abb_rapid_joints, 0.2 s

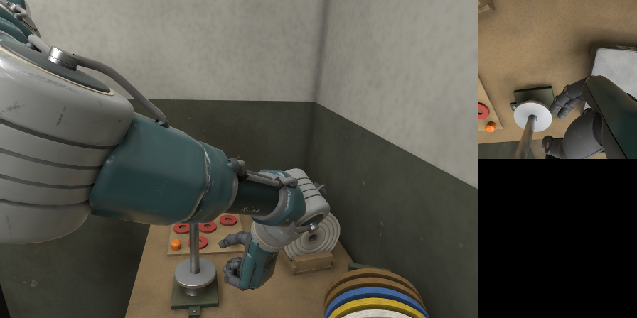R joints 45 81 -73 97 111 -68 75, 367 -305 149, -28 87 -41, 13 -39 -91, 31, tips 14 24 124, 24 70 126, 6 70 125, -10 40 65, -22 39 58. Torso joints 777. Base. Camera 135 -718 527, 48 80 -36, 86 -50 4
MoveAbsJ [45.1,81.1,-72.8,96.5,111.1,-67.8,75.5], vmax, fine, tool0;
g_MoveTo 31.1;
Set_thumb [14.4,24.2,124.3];
Set_index [23.5,70.1,125.7];
Set_middle [6.3,70.5,125.5];
Set_ring [-9.8,40.5,64.7];
Set_little [-21.6,39.1,58.1];
Set_torso [776.9];
Set_base [0.0,0.0,0.0];

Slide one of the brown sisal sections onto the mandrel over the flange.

MoveAbsJ [45.7,81.8,-72.1,96.9,111.7,-69.2,75.5], vmax, fine, tool0;
g_MoveTo 31.5;
Set_thumb [14.6,24.1,124.3];
Set_index [23.6,70.8,125.3];
Set_middle [6.0,71.0,124.9];
Set_ring [-9.8,40.6,66.1];
Set_little [-21.5,39.4,58.4];
Set_base [0.0,-0.1,0.0];
